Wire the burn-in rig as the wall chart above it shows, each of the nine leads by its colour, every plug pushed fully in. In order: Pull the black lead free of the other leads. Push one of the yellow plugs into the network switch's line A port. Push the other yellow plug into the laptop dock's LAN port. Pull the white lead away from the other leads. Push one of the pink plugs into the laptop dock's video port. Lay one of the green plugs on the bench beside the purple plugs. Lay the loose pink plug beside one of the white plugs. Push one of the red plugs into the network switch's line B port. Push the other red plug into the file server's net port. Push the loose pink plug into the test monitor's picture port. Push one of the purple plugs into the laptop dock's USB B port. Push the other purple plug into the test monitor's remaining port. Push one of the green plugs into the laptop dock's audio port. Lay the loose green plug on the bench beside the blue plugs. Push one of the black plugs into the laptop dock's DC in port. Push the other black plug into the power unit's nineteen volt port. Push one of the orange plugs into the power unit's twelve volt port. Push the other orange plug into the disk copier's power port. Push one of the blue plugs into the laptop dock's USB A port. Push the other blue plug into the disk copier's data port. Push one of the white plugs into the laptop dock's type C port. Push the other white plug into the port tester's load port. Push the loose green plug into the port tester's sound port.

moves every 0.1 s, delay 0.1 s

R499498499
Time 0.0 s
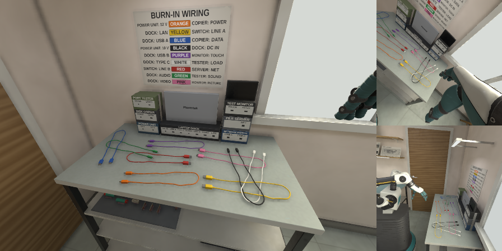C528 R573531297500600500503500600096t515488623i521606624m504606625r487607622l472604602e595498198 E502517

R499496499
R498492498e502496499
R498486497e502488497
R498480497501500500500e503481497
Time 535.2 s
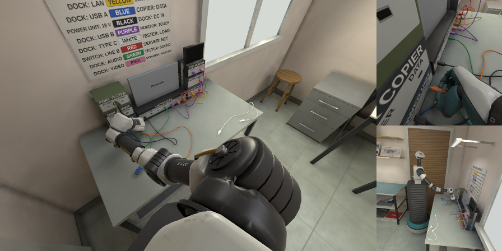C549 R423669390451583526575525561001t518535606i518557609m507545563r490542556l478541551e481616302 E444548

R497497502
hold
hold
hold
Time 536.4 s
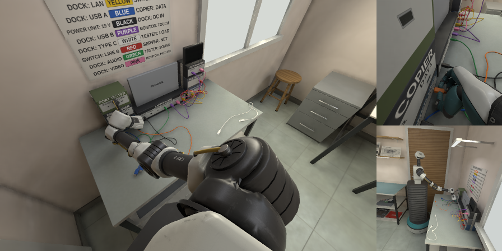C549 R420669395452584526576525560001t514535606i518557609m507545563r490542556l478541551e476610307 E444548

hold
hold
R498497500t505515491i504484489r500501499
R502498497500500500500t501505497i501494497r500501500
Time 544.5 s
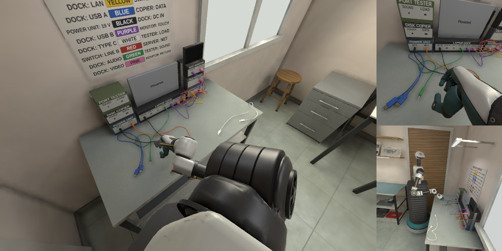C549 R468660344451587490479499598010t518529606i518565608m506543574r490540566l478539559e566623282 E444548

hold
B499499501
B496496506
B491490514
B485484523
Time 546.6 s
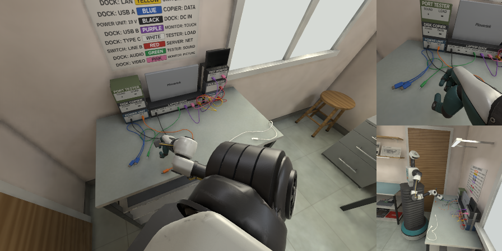C549 R469660344451587490479499598010t518529606i518565608m506543574r490540566l478539559e566623282 E444548

hold
hold
hold
R503499494500497500500
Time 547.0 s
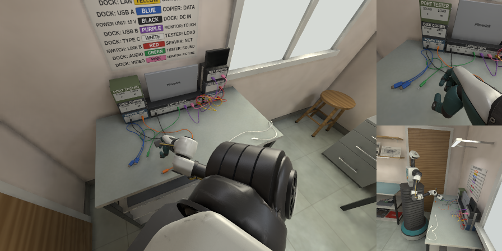C549 R468660344451587490479500598010t518529606i518565608m506543574r490540566l478539559e566623282 E444548

R510500488500493499500
R518503480501488498500
R522506474501484498500
R520512473499484499500
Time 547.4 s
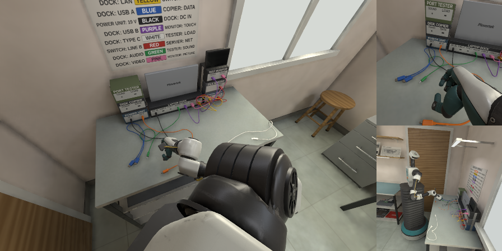C549 R472660341453587487473499596010t518529606i518565608m506543574r490540566l478539559e574617284 E444548

R516518477498486500500
R508518484499489501500
R501514490499493502500
R498507495
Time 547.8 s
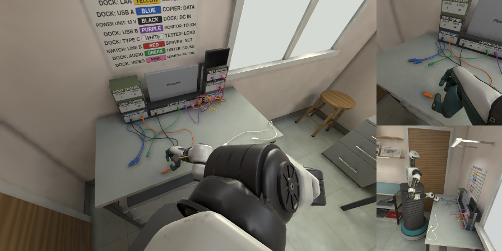C549 R480667329458588476451500587010t518529606i518565608m506543574r490540566l478539559e583608285 E444548

R499502499500499500500
R499499500
hold
R497500499
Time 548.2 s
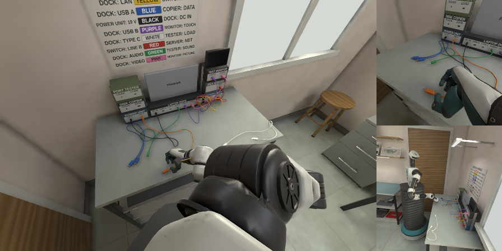C549 R480669328458587475448500586010t518529606i518565608m506543574r490540566l478539559e583608284 E444548

R491505495
R485510491
R487512492
R492511496
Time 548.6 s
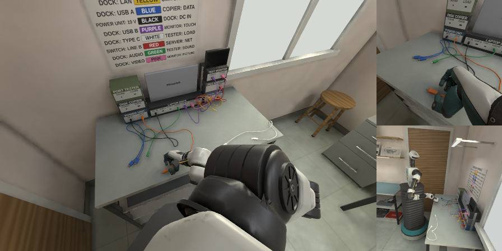C549 R477671326457587475449500586010t518529606i518565608m506543574r490540566l478539559e578614277 E444548

R497509499
R499506500
hold
R499500500
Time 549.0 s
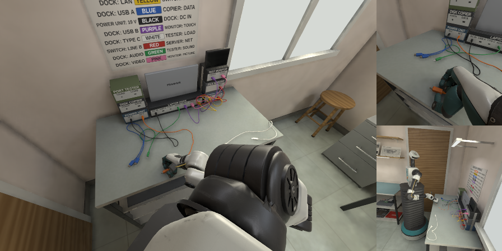C549 R476676326458587475449500586010t518529606i518565608m506543574r490540566l478539559e574618273 E444548

Rt500505500i500495500
hold
Ri500495500
Rt500502500i501495500
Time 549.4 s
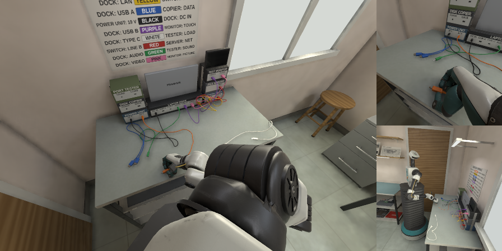C549 R476676326458587475449500586005t518533606i518561608m506543574r490540566l478539559e574618273 E444548

Ri501495500
Rt500498499i500499499
Rt501506496i501493495m500500498r500500499l500500499
Rt502515491i503486490m500500497r500500497l501500497
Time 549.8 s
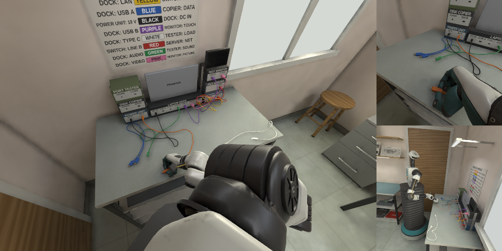C549 R476676326458587475449500586003t518533607i519558609m506543574r490540566l478539559e574618273 E444548

Rt503520489i504483488m500500497
Rt502519489m500500497r500500497l501501497
Rt502520488i504481488m500500497r500500497l501501497
R498497499i504480487m500500497
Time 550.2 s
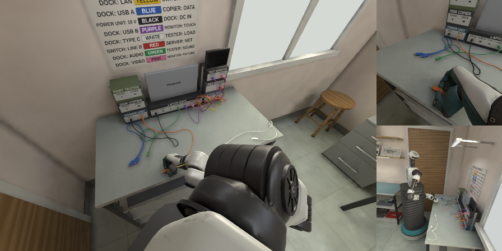C549 R476676326458587475449500586001t519534606i518557607m506543571r490540563l479539556e574618273 E444548

R498495499m500500497r500500497l500500498
R499493500
R499491500t502521487m500500497r500501497l500500498
hold
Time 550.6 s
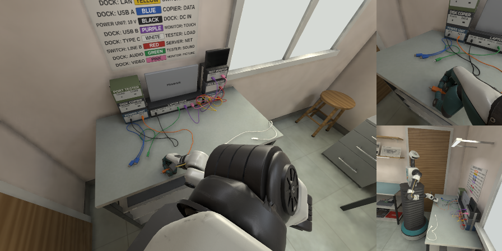C549 R476675326458587475449500586001t519534607i519557608m506544567r490540559l479540553e575618273 E444548

Rm500500497r500501498l500501498
hold
hold
R499493500500501500500m500502499r500501499l500501500
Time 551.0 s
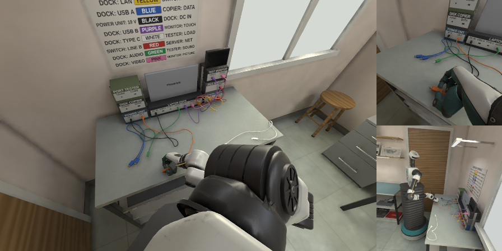C549 R476673326458587475449500586001t519534607i519557608m506544564r490541557l478541551e575617274 E444548

R498485501500502499500
R497475502501504499500
R496467504502505499500r499501499
R494459507502506499500
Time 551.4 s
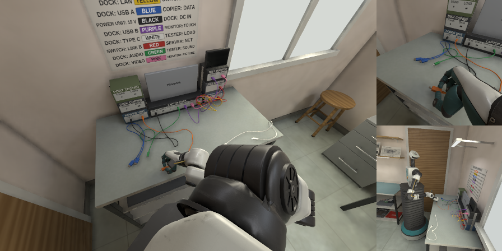C549 R475668326457587476451500587002t519534607i519557608m506545563r490542556l478541551e577616276 E444548

R493454510503507499500
R491455516503509500500
R489464521502511501500
R488491525499512501500
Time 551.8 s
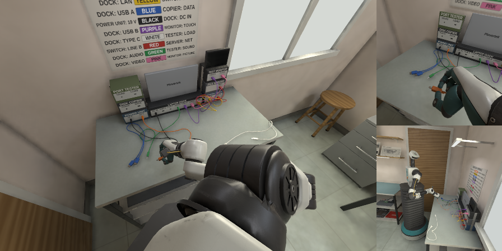C549 R473650331456588484461497592002t519534607i519557608m506546563r490543556l478542551e579611286 E444548

R489519526497511501500
R492530521497508501500
R495527514498506501500
R497521509
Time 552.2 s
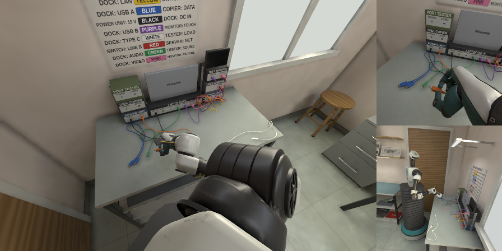C549 R470653342452587489475499597002t519534607i519557608m506546563r490543556l478542551e570619286 E444548

R497514505499502500500
R498506503
hold
hold
